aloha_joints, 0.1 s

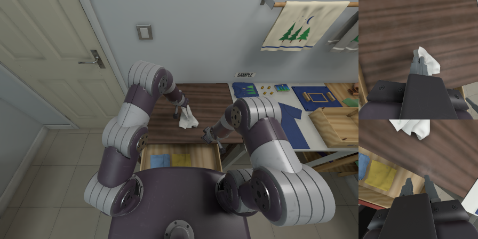R joints -4 -8 85 90 -13 -7 -22, 368 -159 882, 33 6 -94, 61 -77 17, 31. L joints -23 52 -1 101 1 -3 -1, 563 -21 945, 48 -20 -86, -39 -92 0, 2. Torso joints 768. Base. Head 0 57. Camera 12 -1 1630, 54 0 -84, 0 -100 0
[-0.395, 0.914, -0.021, 1.760, 0.013, -0.054, -0.013, 0.02, -0.076, -0.142, 1.487, 1.579, -0.233, -0.130, -0.380, 0.33, 0.768, 0.000, 0.000, 0.000, 0.002, 1.001]

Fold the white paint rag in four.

[-0.414, 0.771, -0.020, 1.886, 0.046, -0.017, -0.046, 0.00, -0.076, -0.144, 1.488, 1.577, -0.230, -0.130, -0.383, 0.34, 0.768, 0.000, 0.000, 0.000, 0.003, 1.001]
